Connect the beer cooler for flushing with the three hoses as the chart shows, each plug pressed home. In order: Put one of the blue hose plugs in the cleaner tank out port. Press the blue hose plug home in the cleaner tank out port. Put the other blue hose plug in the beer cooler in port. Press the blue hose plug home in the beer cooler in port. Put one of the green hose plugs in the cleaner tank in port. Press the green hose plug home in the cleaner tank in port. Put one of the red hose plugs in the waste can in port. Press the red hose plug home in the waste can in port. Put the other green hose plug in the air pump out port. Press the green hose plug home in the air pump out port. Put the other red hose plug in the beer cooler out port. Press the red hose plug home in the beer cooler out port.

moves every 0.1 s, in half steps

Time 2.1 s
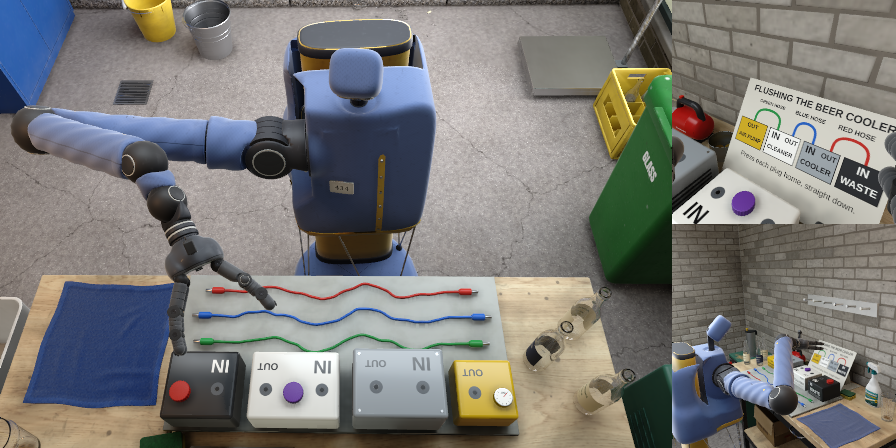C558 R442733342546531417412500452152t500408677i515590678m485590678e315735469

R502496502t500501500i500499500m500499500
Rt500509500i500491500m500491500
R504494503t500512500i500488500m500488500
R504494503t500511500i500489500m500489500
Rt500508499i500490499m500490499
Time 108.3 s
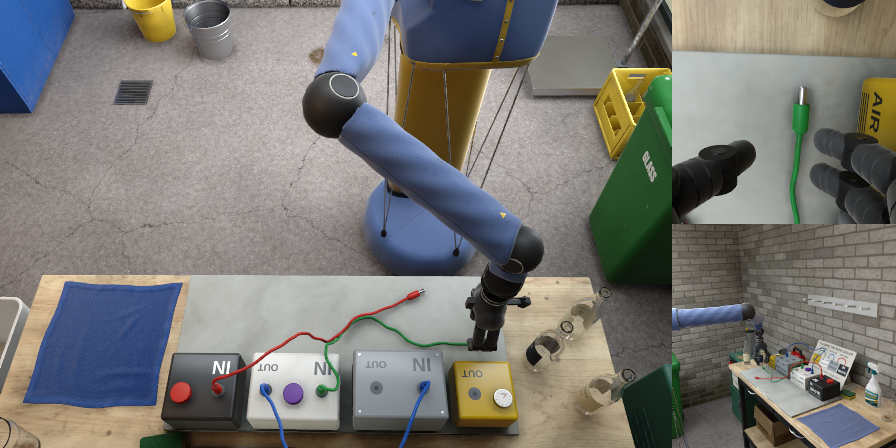C558 R577800364500600498496498400044t500466676i515532678m485532678e497674427

R498532498500498500500
R500518500
hold
hold
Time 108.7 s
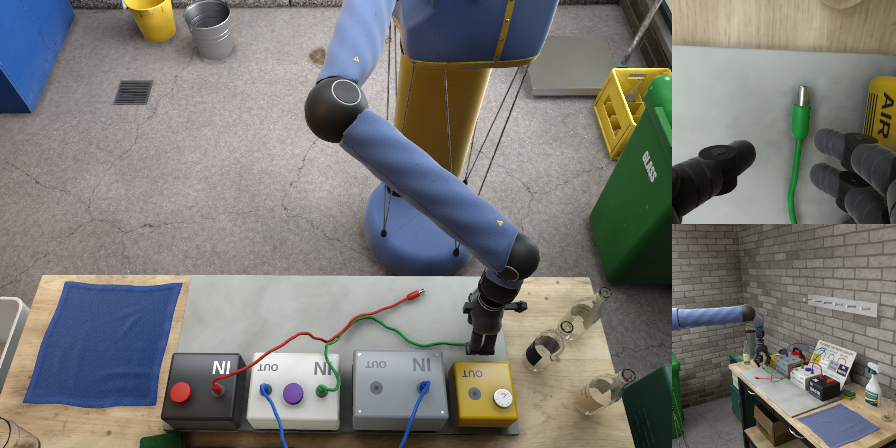C558 R577804363500600498496498400044t500466676i515532678m485532678e497677426

hold
R516504502500498498500
R529514502499498496500
R522520501
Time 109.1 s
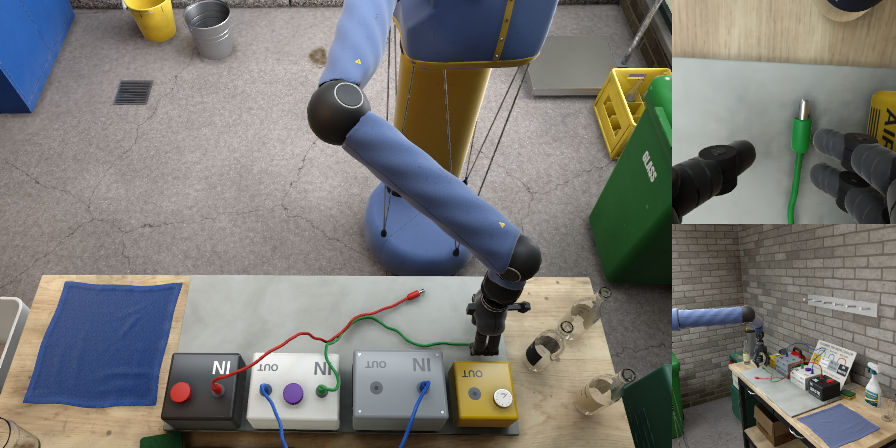C558 R580806363502600498497498400044t500466676i515532678m485532678e498678426

R508522501
R503520504
R503516504t500504500i500496500m500496500
R502506502t500505500i500495500m500495500
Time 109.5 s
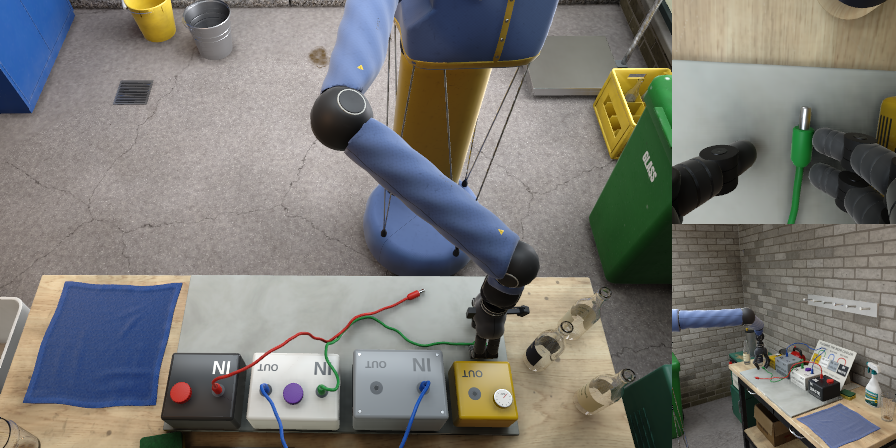C558 R581811363502600498497498400041t500468676i515531678m485531678e499682426

Rm500495500
R502498502498500498500t500505500i500501500m500495500
R502498500t500502500i500498500m500499500
Rt500503499i500497499m500498499
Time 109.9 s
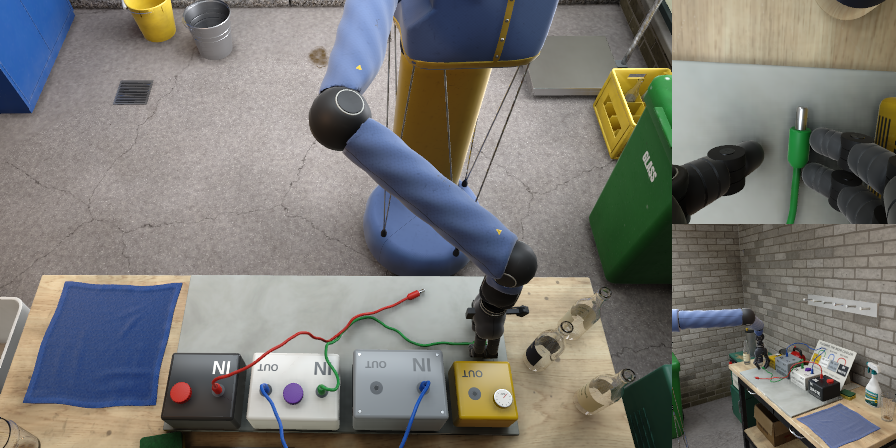C558 R581811363503600497497497400033t500473676i515529678m485526678e499682426

Rt500504499i500494499m500496499
R502500502t500505499i500494499
R502502502t500505499i500495499m500496499
R502502502t500505499i500495499m500496499
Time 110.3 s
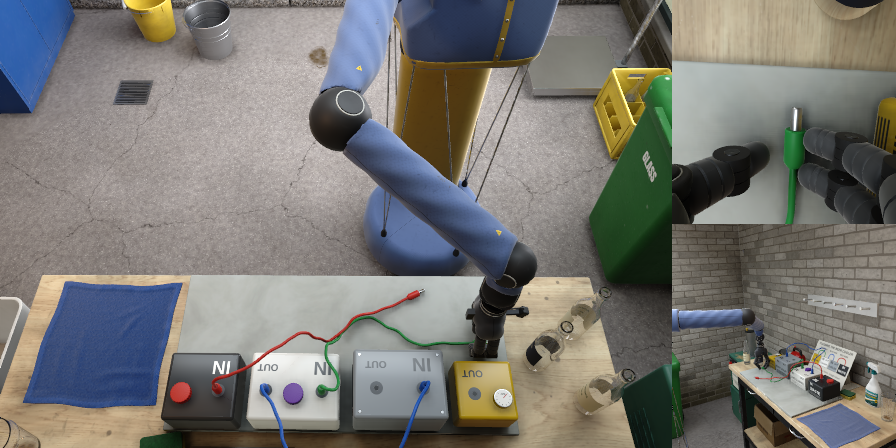C558 R581811362503600497497497400023t500478675i515524677m485522677e499683426

hold
R501500504t500502500m500498500
Rt500500501i500498500
hold
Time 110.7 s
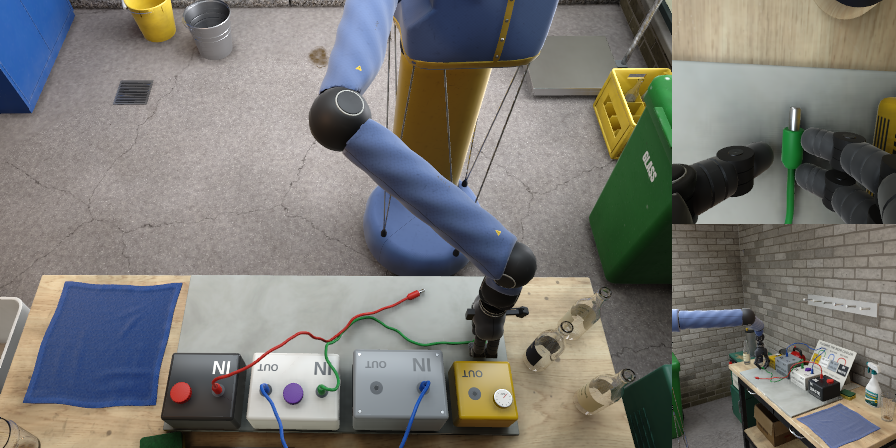C558 R581811362503600497497497400019t500480676i515523677m485520677e499683426

hold
hold
Rt500500499
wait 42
R503494504
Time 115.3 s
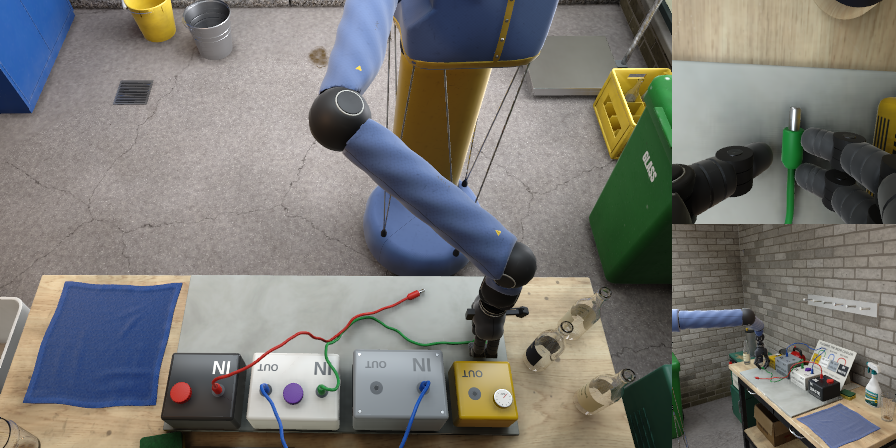C558 R581811362503600497497497400019t500480675i515522677m485520677e499683426

R503488504
R501482504i500498500
R500478502t500501500i500498500m500499500e507486495
R502484502t500502500i500497500m500498500e508492497
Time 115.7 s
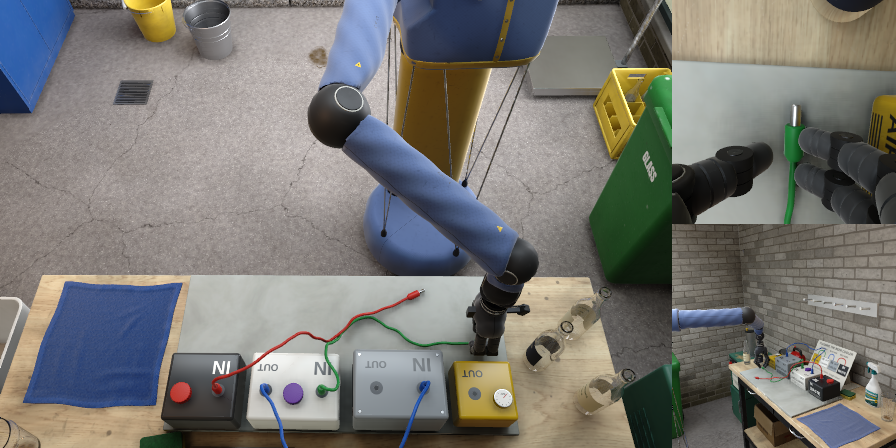C558 R581808362503600497497497400017t500480675i515520677m485519677e498680426

Rt500499502i500500502m500500502
Rt500501502i500498502m500498502
Rt500502501i500497501m500497501
Rt500504500i500495500m500495500
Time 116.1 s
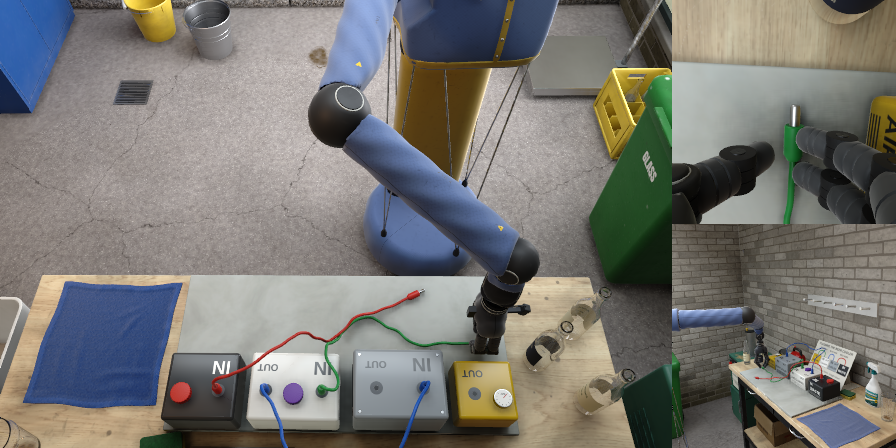C558 R581808363503600497497497400014t500482676i515518678m485517678e498680426

Rt500497500i500502500m500502500
Rt500492500i500507500m500508500
Ri500508500
hold
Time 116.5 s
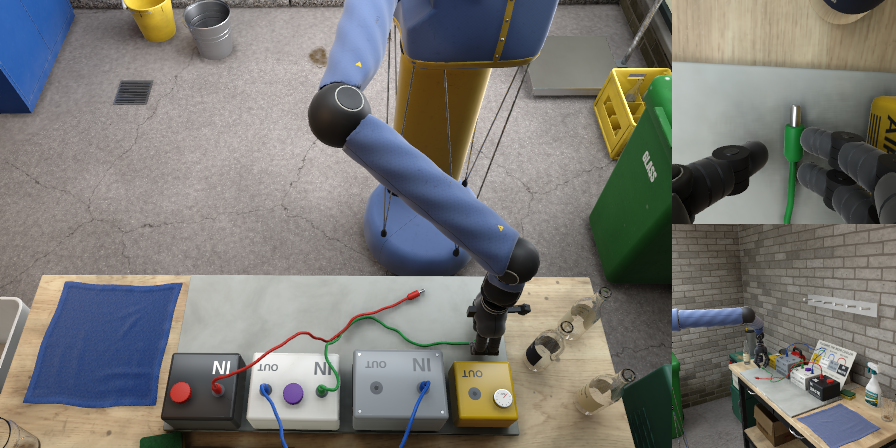C558 R581808363503600497497497400026t500475676i515523678m485523678e498680426

hold
hold
R500496502
R494482503
R488468504
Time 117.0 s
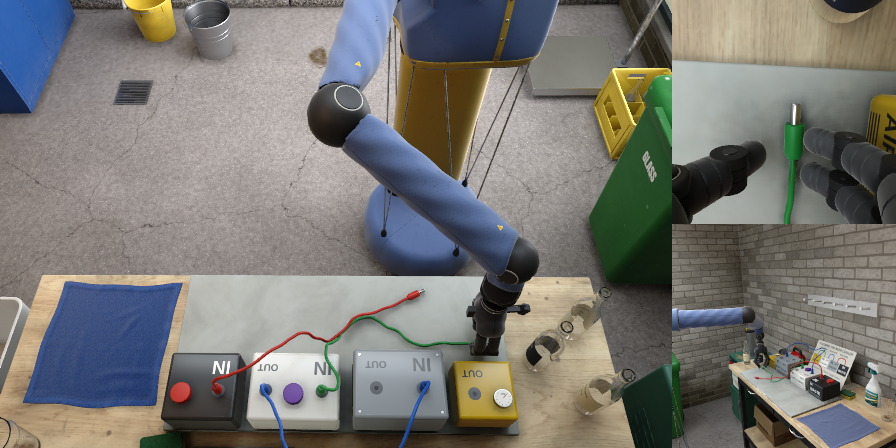C558 R580808363503600497497497400028t500474676i515525678m485524678e498679426

R490472503
R496486503
hold
R504498501
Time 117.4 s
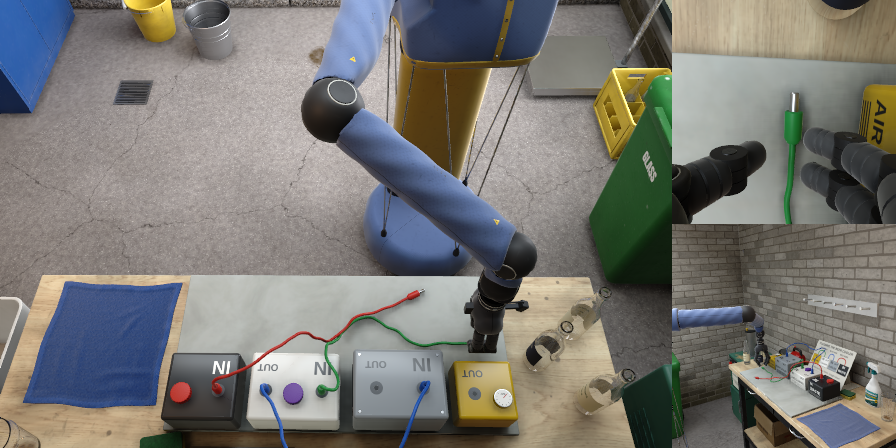C558 R578803363503600497497497400028t500474676i515525678m485524678e496678427

hold
hold
R510506501498496502500
R516516500498494502500
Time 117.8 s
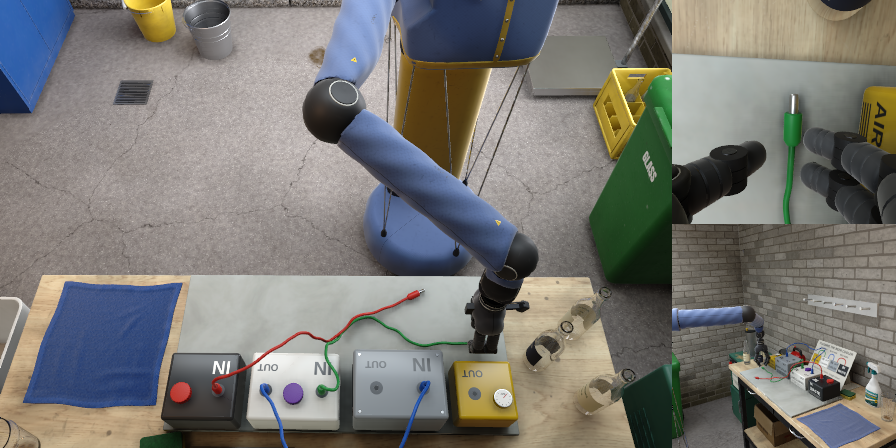C558 R579804362502600497499497400028t500474676i515525678m485524678e497678426

R514522500
R504524499
R500522502
R501516504e508508499
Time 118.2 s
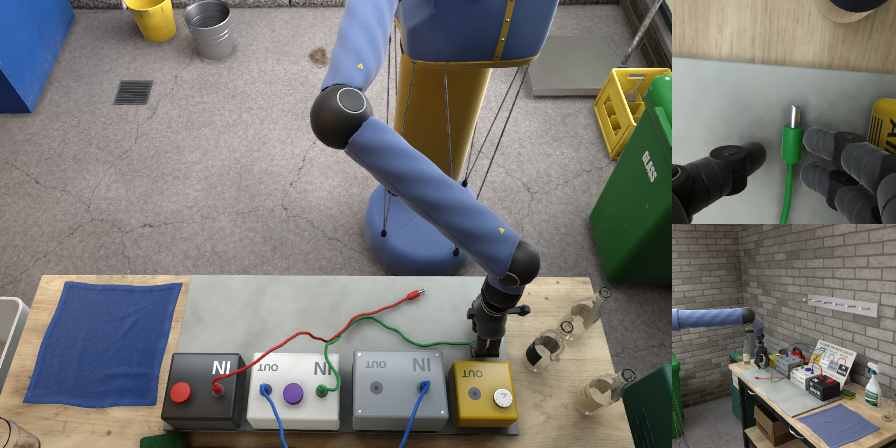C558 R581810362502600497500497400028t500474676i515525678m485524678e499682426

R503506504e510504497
hold
R503500506
R503504504t500504500i500495500m500495500
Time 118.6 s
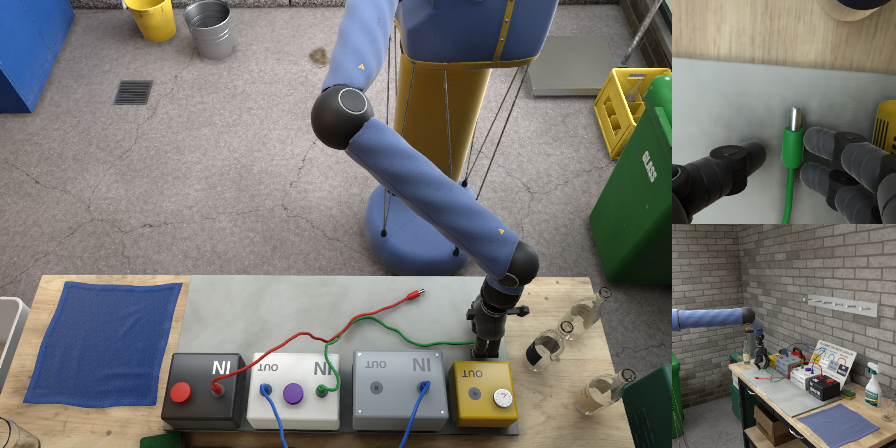C558 R581811362502600497500497400028t500474676i515525678m485524678e500681426

Ri500499500m500494500
Rt500504501
Rt500504500m500494499
Rt500505500m500499500
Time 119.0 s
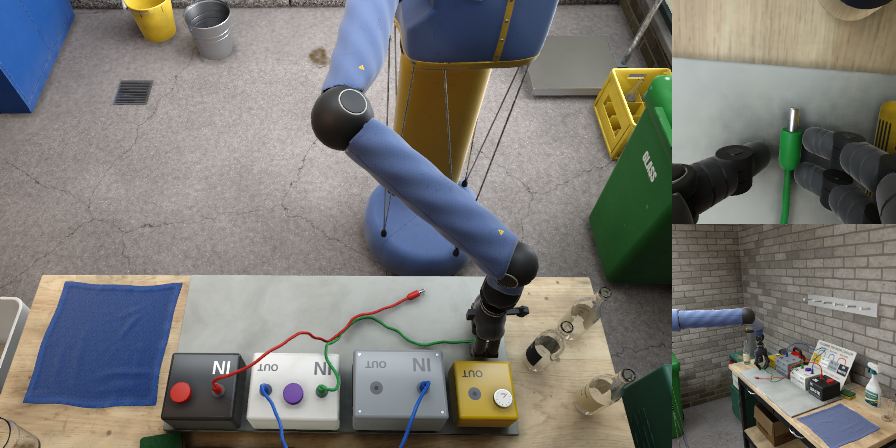C558 R581812362502600497500497400021t500478677i515524678m485519678e500682426

Rt500506500
Rt500505500m500501500
Rt500505500
Rt500506500
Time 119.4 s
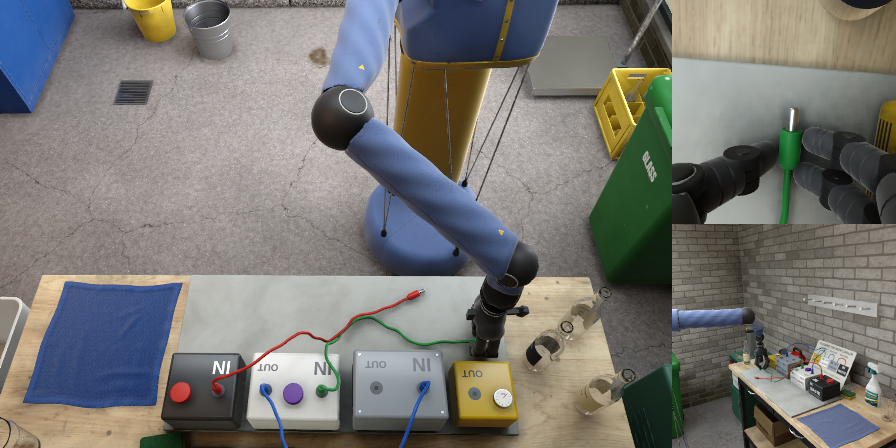C558 R581812363502600497500497400015t500484677i515524678m485519678e500682426

Rt500506500
Rt500501500i500499500m500499500
Rt500508495i500492497m500491497
Rt500516491i500485495m500485494
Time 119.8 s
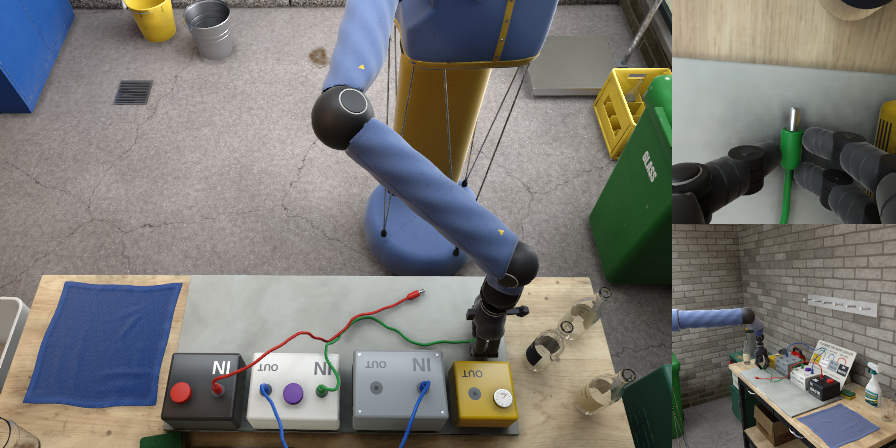C558 R581812362502600497500497400012t500487677i515523678m485519678e500682426

Rt500522488i500481493m500480492
Rt500517492i500485495m500485494
R501490504t500515493i500487496m500487495
R503484504
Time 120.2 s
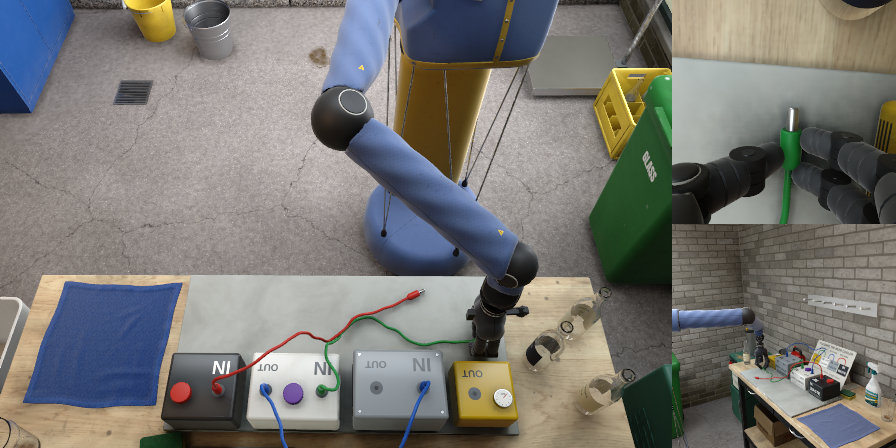C558 R581812363502600497500497400009t500489675i515521678m485518678e500682426

R502480502
R502480502
R502486502
hold
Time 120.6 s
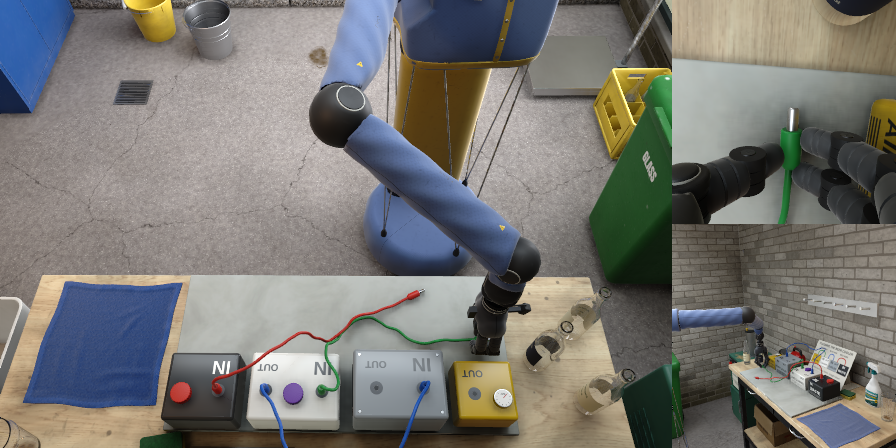C558 R581808362502600497500497400009t500489675i515522678m485518678e499680426

R501496504
hold
hold
R503478504496492501500t500518492i500485495m500485494
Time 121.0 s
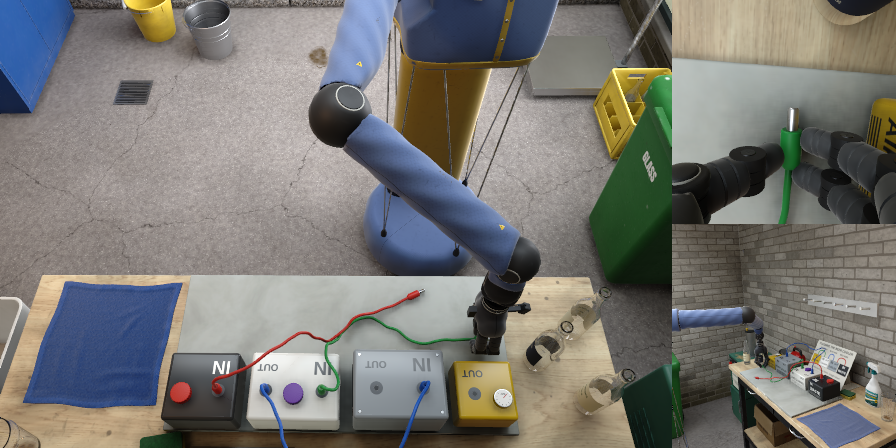C558 R581808363502600497500497400009t500489675i515522678m485518678e499680426

R501460504492484501500t500521490i500482494m500482493
R498450502488478504500t500521489i500482493
R498452500485472506500t500521489m500481493e488458504
R497454496483468507500e492458503
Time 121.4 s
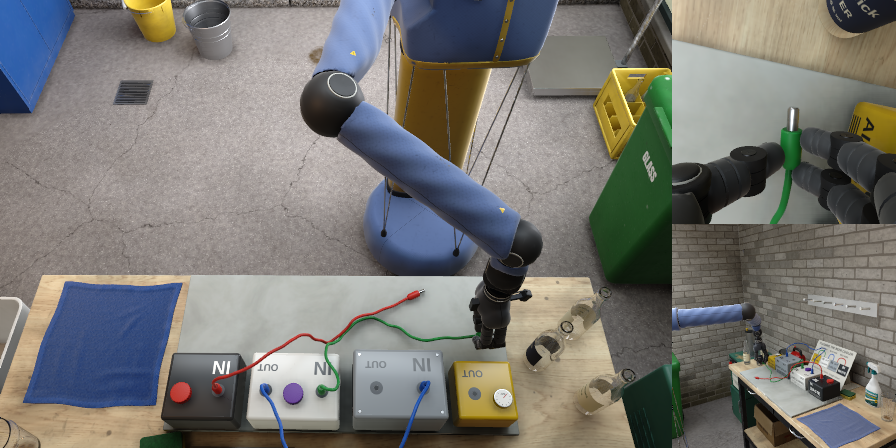C558 R580799362501599488516489402008t500489675i515521678m485518678e495672427

R497454492483468507500e487460506
R495458491485468508500e491464505
R492460487485468510500e493468505
R491460481483468511500e493470505
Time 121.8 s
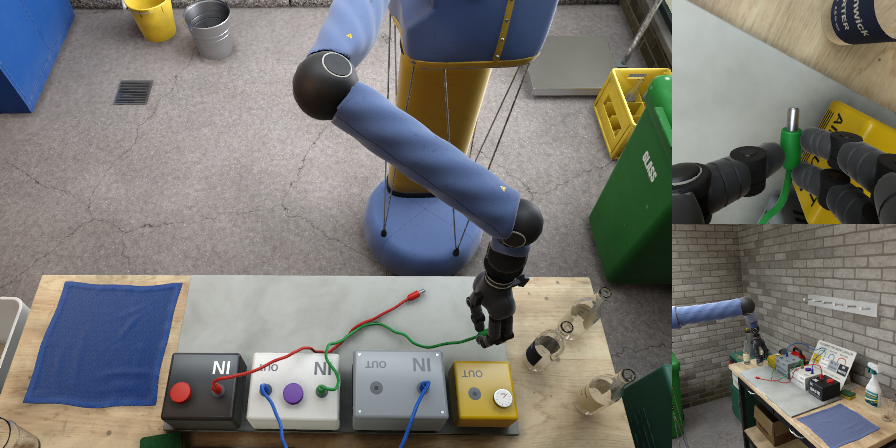C558 R579790359499597477541479411008t500489675i515521678m485517678e492663428

R491464479483470511500e495472505
R490466475484470513500e499472504
R492470473484468514500e499476504
R491474469484470514500e504480501
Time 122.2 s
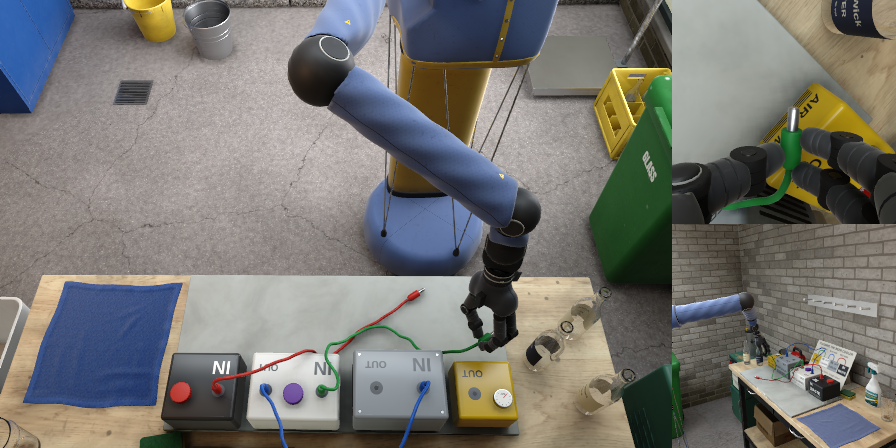C558 R576784353498593465562474426008t500489675i515521678m485517678e491656430

R491478467482472515500e504482501
R491482465482470517500t500523488i500480492m500480491e504484501
R491482465484470516500t500526486i500478491m500478490e504486501
R491486465485472518500t500519489i500482493m500484493
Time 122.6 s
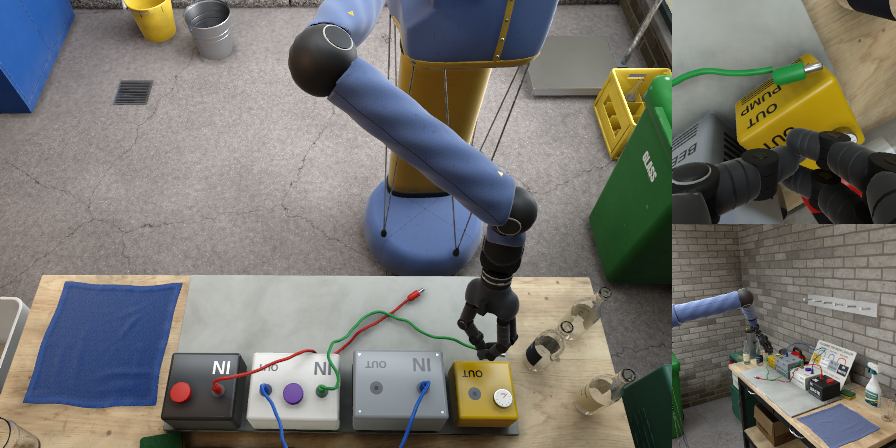C558 R573780345496588453580474446000t500500670i515510674m485508675e492651430

R492494463485472518500t500517490m500484493
R492496463485474518500t500491506i500506504m500503503
R497496478490484512500i500503504m500501503e500512498
hold
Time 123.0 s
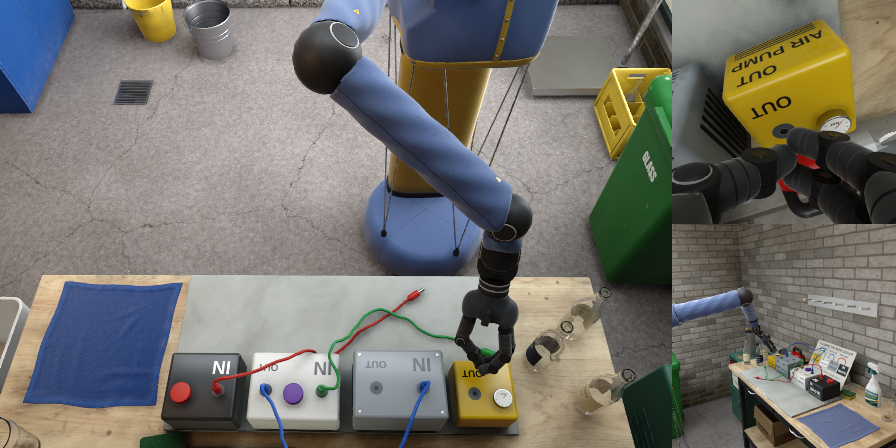C558 R572779337495583444591480463000t500496674i515512677m485510677e494650430

Ri500498501m500497501
Rt500494501i500499500m500502500
R504492516502504498500t500486500i500508500m500511500
R505484534505510493500t500479500i500517500m500520500
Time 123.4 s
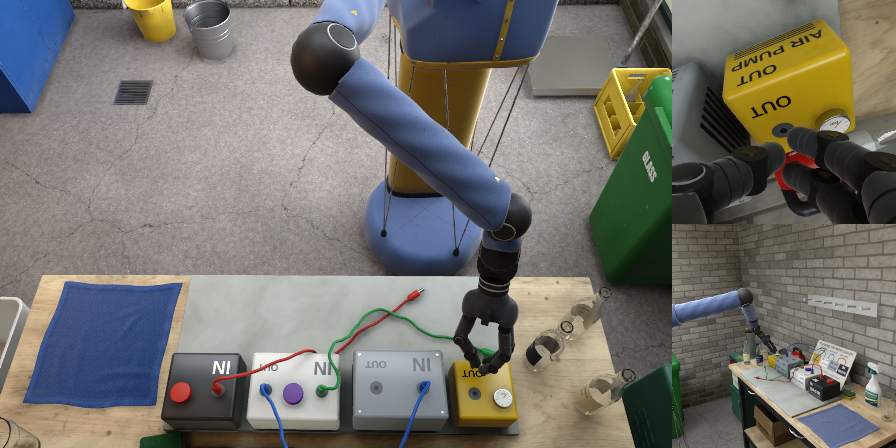C558 R572779338495583444590480462003t500487677i515513678m485511678e493650430

R507478546510520486500t500475500i500524500m500525500
R507478547514526484500t500473500i500527500m500527500
R511482549514528484500t500473500i500528500m500528500e492498503
R513484549514530484500t500473500i500528500m500528500
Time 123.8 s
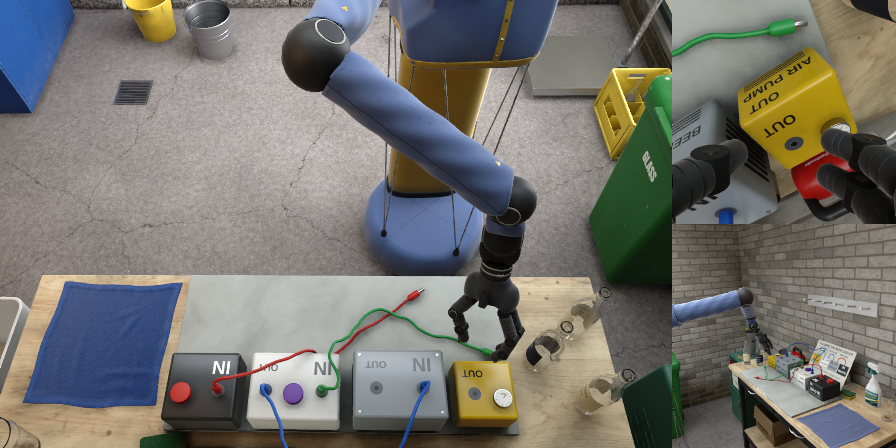C558 R573775348496588452580474445064t500456677i515542678m485542678e489649432

R513488547516530484500t500473500i500528500m500528500
R513494549516530486500t500477500i500523500m500524500
R515500548516532486500
R517506546516532486500e503518495
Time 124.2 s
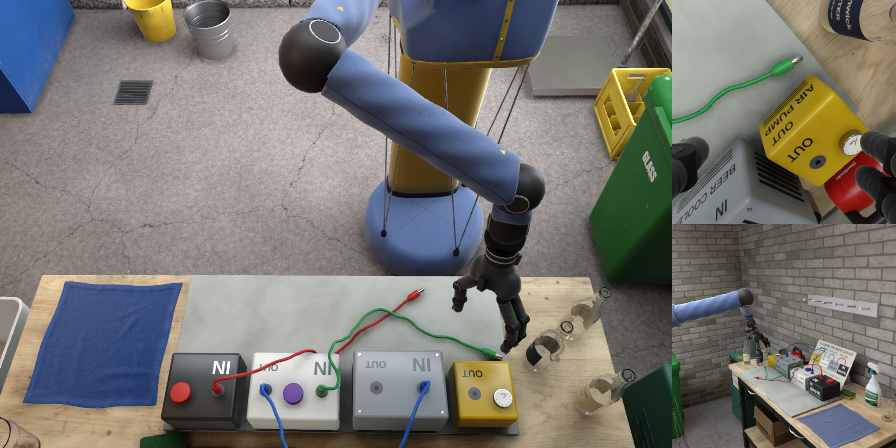C558 R575774359497593463561472426123t500426677i515572678m485572679e488651432

R520514541516532487500
R522524537515532490500i500501500
R520532529515532490500
R517536522515532492500
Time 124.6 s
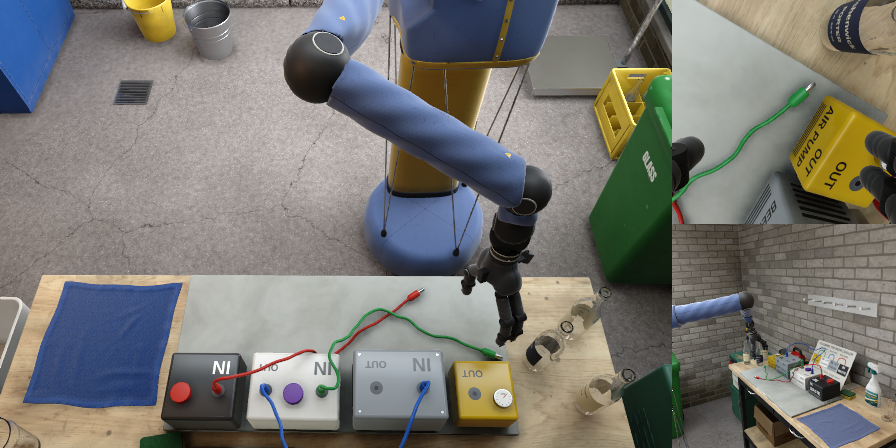C558 R579778366497596473541476412127t500425677i515574678m485574678e490656430

R517542518517532491500
R516544512515532492500e519544489
R513546508515532494500
R511546504515532494500
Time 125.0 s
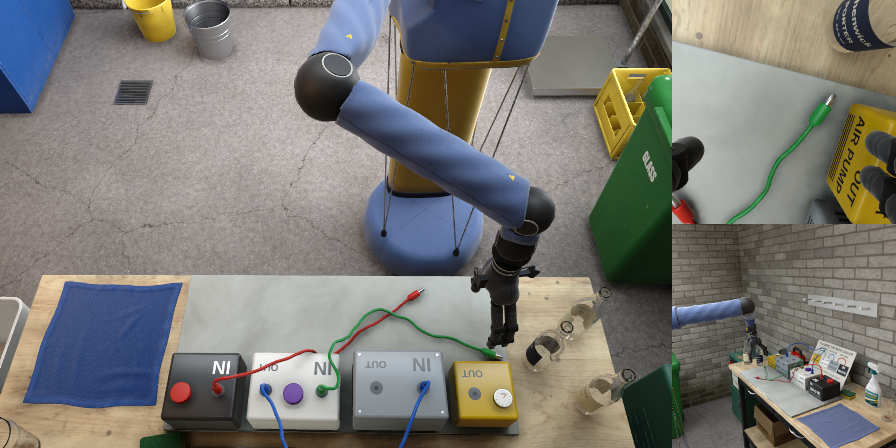C558 R582790369498599487514487402127t500424677i515574678m485574678e494665428

R508546501516532496500
R508546499514532496500
R508544497510526499500
R504540497508518499500e523534493
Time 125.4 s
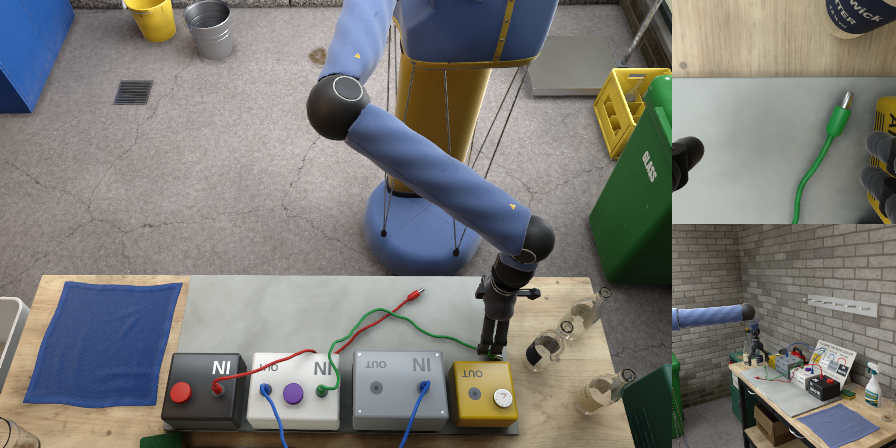C558 R584800369499600498490498401127t500424677i515574678m485574678e499676426

R502524500504510499500
hold
hold
hold
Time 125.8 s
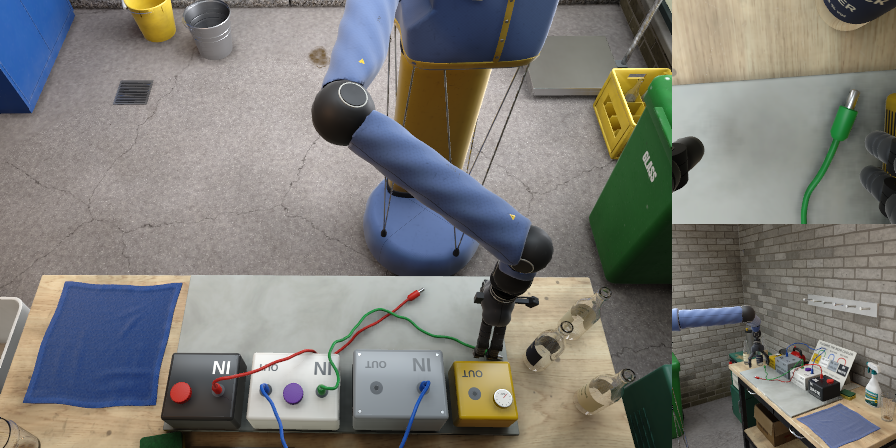C558 R584804369500600500486500401127t500424677i515574678m485574678e500678426

R502498502
hold
hold
hold
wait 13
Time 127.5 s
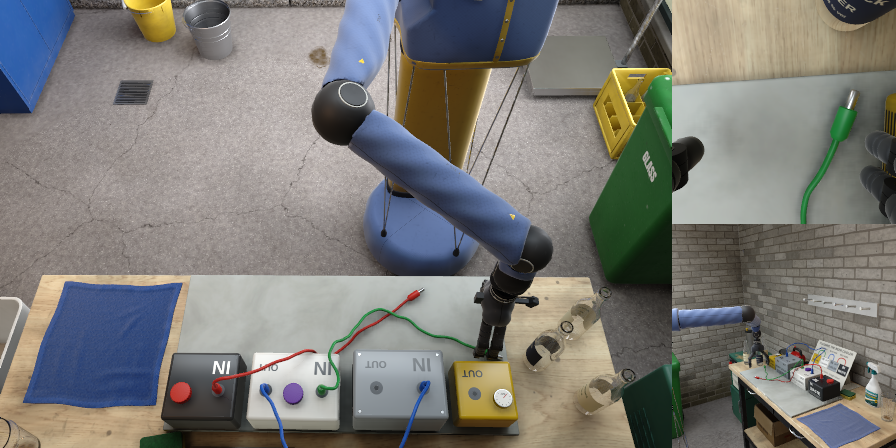C558 R584804368500600500486500401127t500424677i515574678m485574678e500678426

R518506497499506496500t500504500i500496500m500496500
R529514494499512494500t500507501i500496501m500496501
R521522495499510496500t500503500i500498500m500498500
R510524499t500505501i500496501m500496501
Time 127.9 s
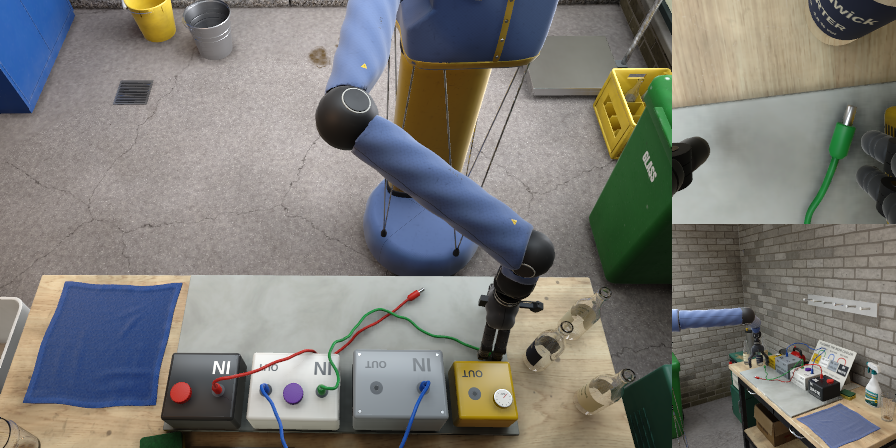C558 R588807367502600500480500402119t500429677i515571679m485571679e502682425

R502520502t500514501i500489501m500489501
R500514502498500500500t500503499i500496499m500496499
R500506502t500506499i500503499m500492499
Rt500503499i500505499m500492499
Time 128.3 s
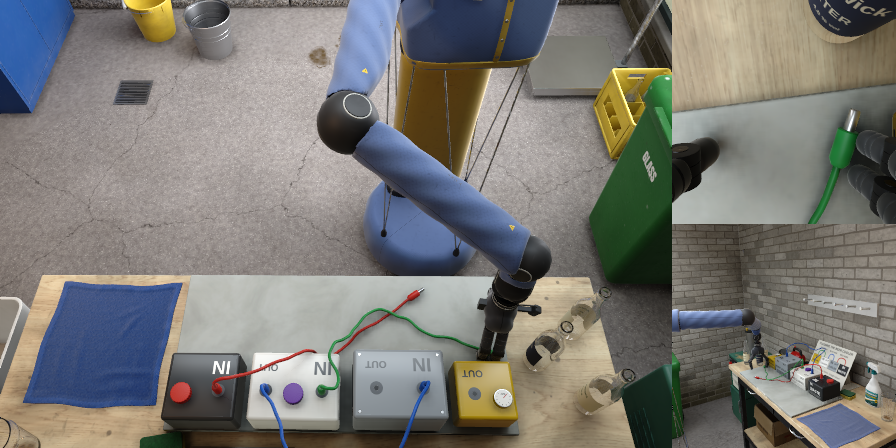C558 R588811367502600499480499402107t500436677i515568678m485564679e502684425

R502500502t500506500m500489500
R502498500t500506500m500489500
Rt500507500m500501500
R502498500
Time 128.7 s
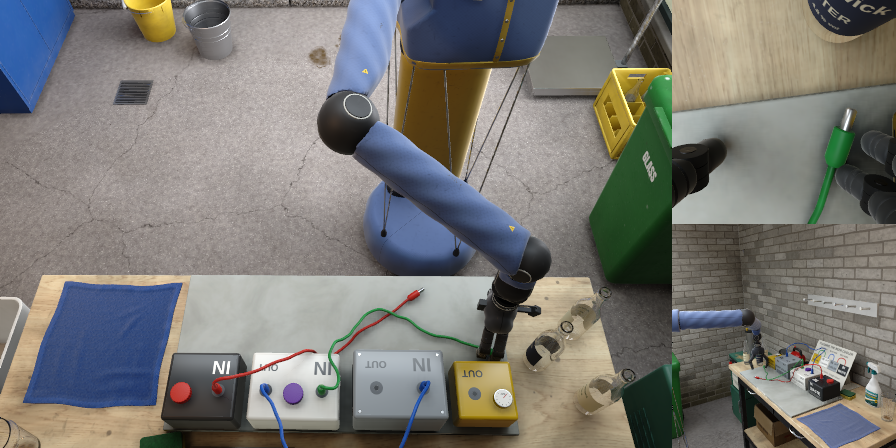C558 R588811367502600499480499402096t500444677i515571678m485554678e502684425

Rt500504500
Rt500504500
R500496500t500504500
R500496500498500500500t500504500
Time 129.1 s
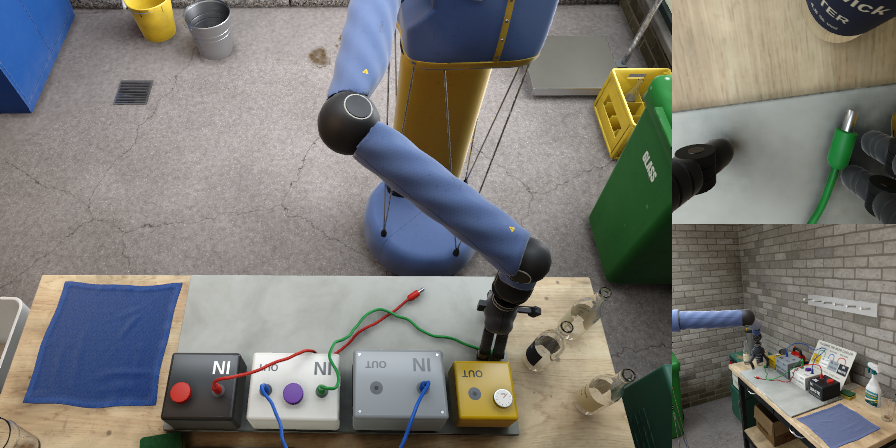C558 R588811366502600499480499402093t500449677i515571678m485558678e503684425

R502496500t500510500
Rt500510500
R502496500t500511500
R502498500t500512500
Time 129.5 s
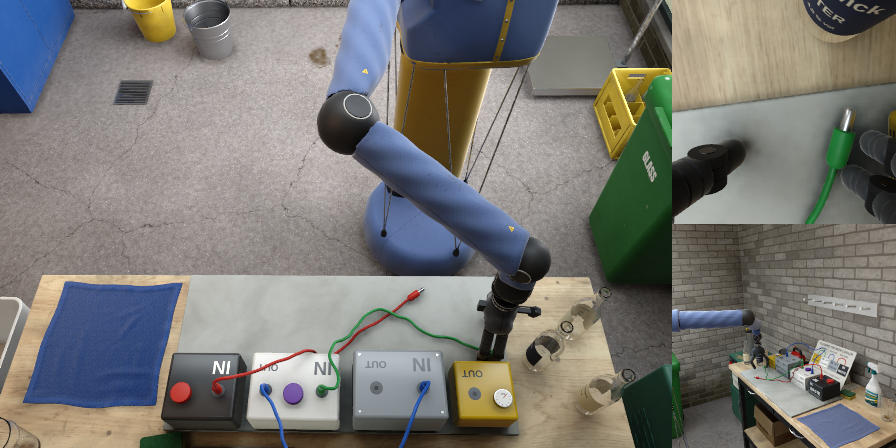C558 R587811366502600498480499402082t500459677i515569678m485558678e503684425

R502498500t500512500
R502498500t500506499i500499500m500499500
R502498498t500507497i500491500m500491499
Rt500514495i500483500m500483499
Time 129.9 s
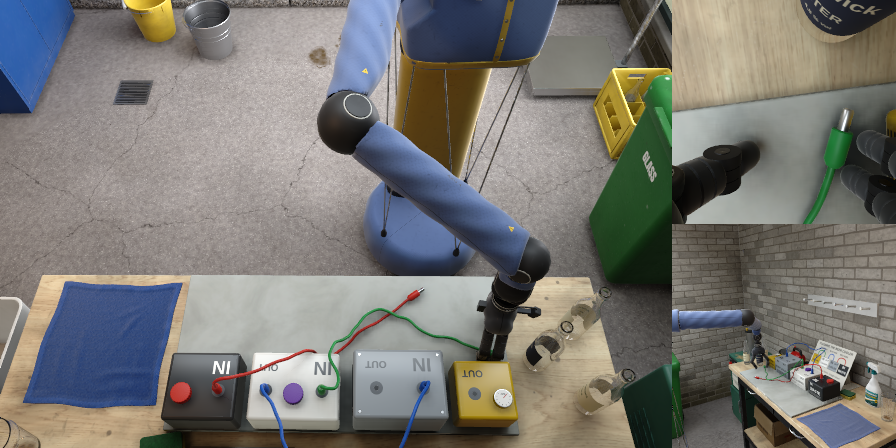C558 R587811365502600498480498402069t500470676i515566678m485557678e503685425

R502498500t500522492i500478500m500477498
Rt500520493i500481499m500481498
R500496502t500516496i500484499m500484498
Rt500512498i500486498m500486498
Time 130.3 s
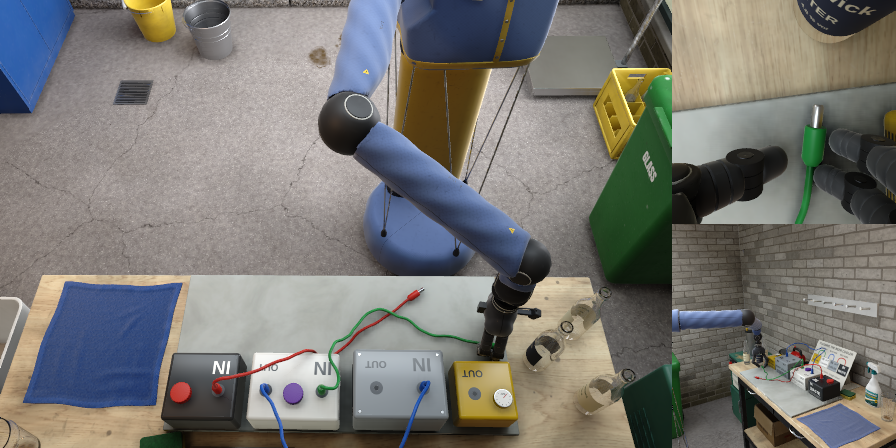C558 R587811365502600498480499402023t500493668i515543678m485533676e503685425

R502496500498500500500t500511499i500487498m500487498
R502498500t500478509i500496501m500499503
Rt500474509i500492502m500501503
R500498500i500492502m500501503
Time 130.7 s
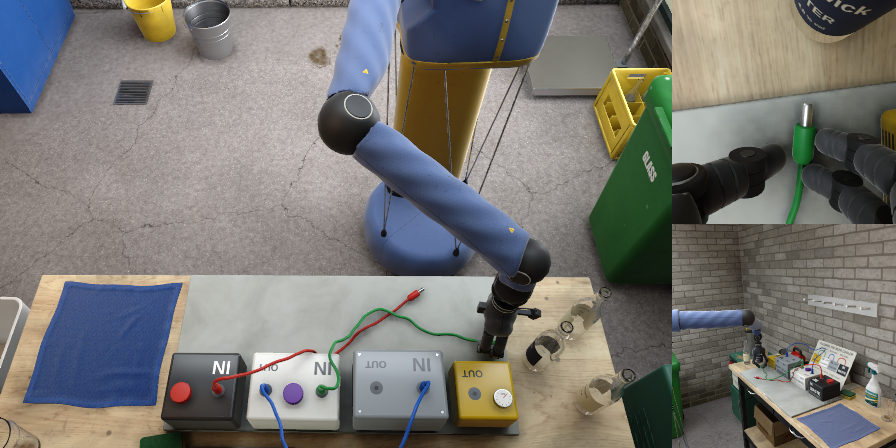C558 R587811364502600497480498402024t500483675i515533678m485526677e503684425

Ri500491500m500499501
Ri500493499
R502498500i500495499m500499500
Ri500495500
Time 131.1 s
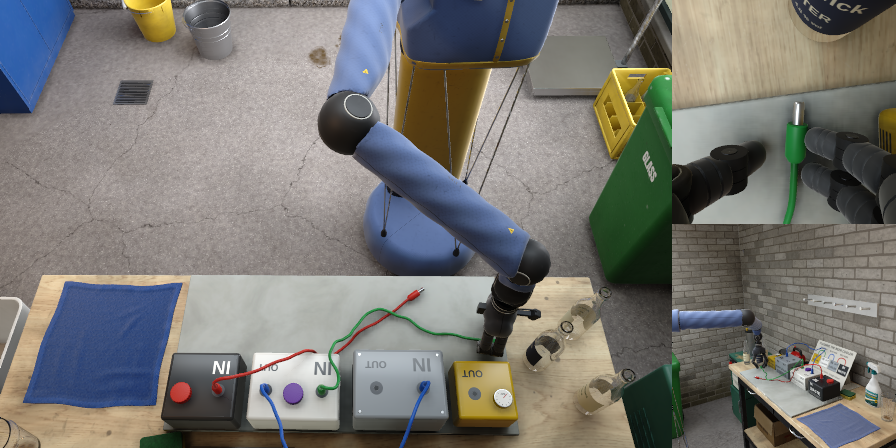C558 R587811364502600497480498402029t500474677i515525678m485525678e503684425

hold
R502498502
R502498500
hold
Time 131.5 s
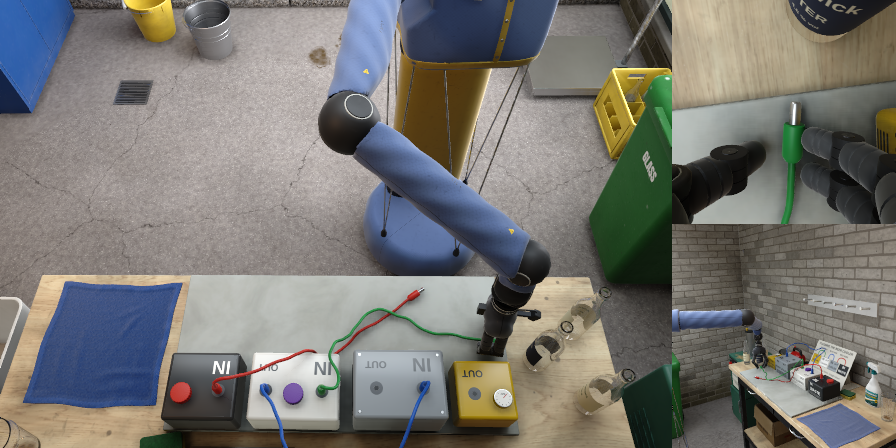C558 R587811363502600497480498402027t500474677i515523678m485525678e503684425

R502502502i500499499
R502504502498500502500t500505500i500498500m500496500
Ri500499500m500495500
R503500504500500500500t500506500i500500501m500495500
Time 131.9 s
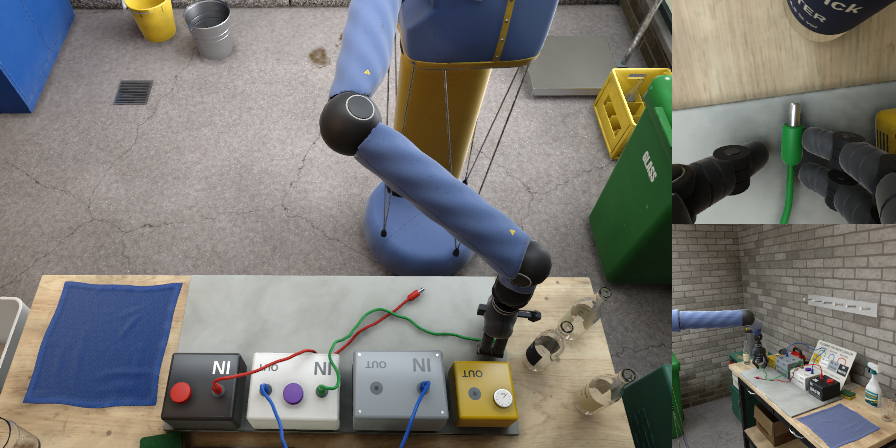C558 R587812363502600496480497402023t500477677i515523678m485522678e504685425

Rt500506500i500499500m500495500e506498499
Rt500505500m500495500
Rt500506500i500499499m500495500
Rt500506500m500495500
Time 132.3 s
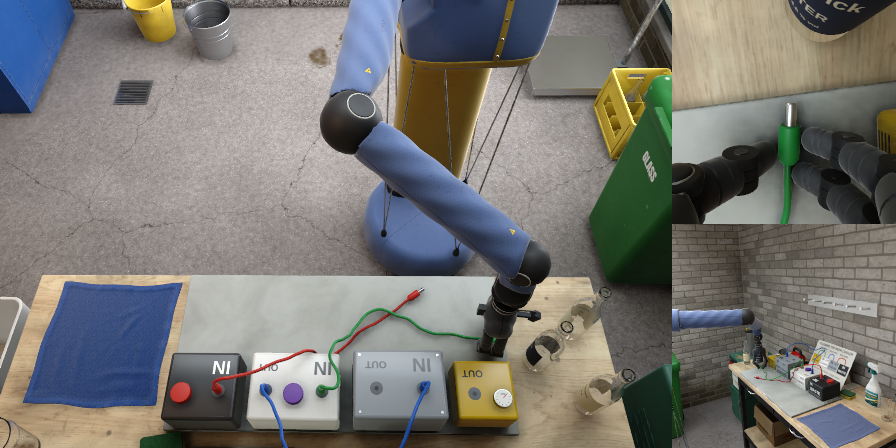C558 R587812363502600497480497402014t500483677i515523678m485517678e504684425

Rt500506500m500495500
Rt500501499m500494499
Rm500493499
Rm500493499
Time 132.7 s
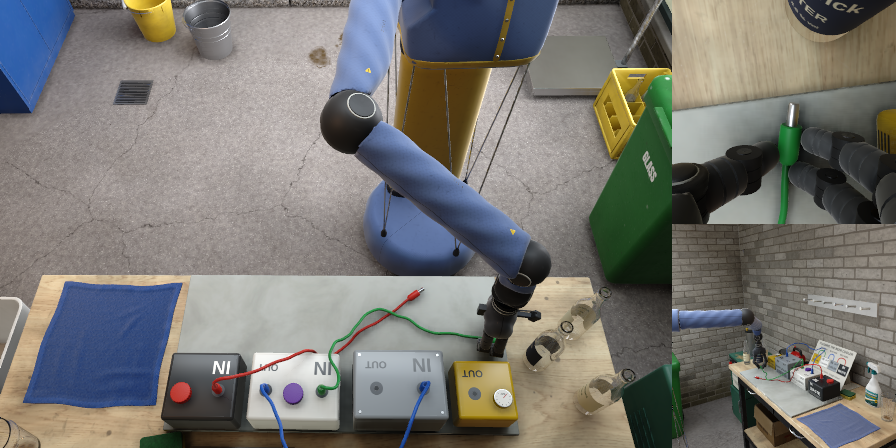C558 R587812363502600497480497402012t500484677i515523678m485514679e504684425

Rt500502499m500498499
Rt500511496i500494498m500493496
Rt500519492i500487496m500486494
Rt500525488i500482494m500480491
